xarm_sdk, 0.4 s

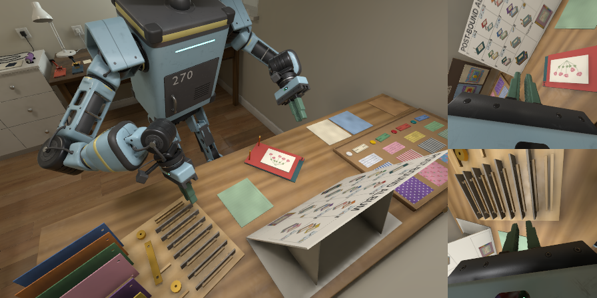R 467 -301 79, 34 4 -94, -94 -6 -34, 16. L 531 127 183, 76 -36 -54, -62 -13 -78, 10. Base. Camera 803 -449 600, -55 47 -69, 67 74 -3
right.set_servo_cartesian([467.1, -301.1, 79.3, -160.0, 0.9, -86.0])
right.set_gripper_position(123)
left.set_servo_cartesian([531.1, 126.6, 183.4, -124.9, -19.0, -102.9])
left.set_gripper_position(81)
base.move(0.0, 0.0, 0.0)

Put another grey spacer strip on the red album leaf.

right.set_servo_cartesian([455.7, -357.7, 68.0, -179.5, -2.7, -90.0])
left.set_servo_cartesian([531.1, 126.5, 183.4, -124.9, -19.1, -102.9])
